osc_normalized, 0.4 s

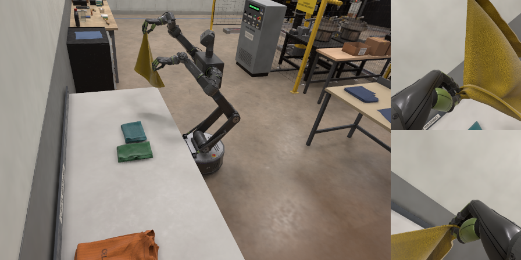R 559 6 1429, 58 2 -82, 82 2 58, 0, tips 15 37 124, 24 47 125, 2 47 126, -13 47 122, -27 49 110. L 525 230 1232, 56 -13 -82, -80 20 -57, 0, tips 15 -43 122, 22 -59 126, 4 -56 124, -12 -51 122, -28 -53 109. Base. Camera 870 2022 2001, -30 -76 -58, -95 31 8

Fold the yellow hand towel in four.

[0.000, 0.000, 0.000, 0.000, 0.000, 0.000, 1.00, 0.000, 0.000, 0.000, 0.000, 0.000, 0.000, 0.000, 0.000, 0.000, 0.000, 0.000, 0.000, 0.000, 0.000, 0.000, -0.015, 0.021, -0.015, -0.002, 0.001, 0.013, 1.00, -0.006, 0.068, 0.031, 0.004, -0.044, 0.015, 0.004, -0.026, 0.013, 0.000, -0.020, 0.000, 0.000, -0.025, 0.000, 0.000, 0.000, 0.000]
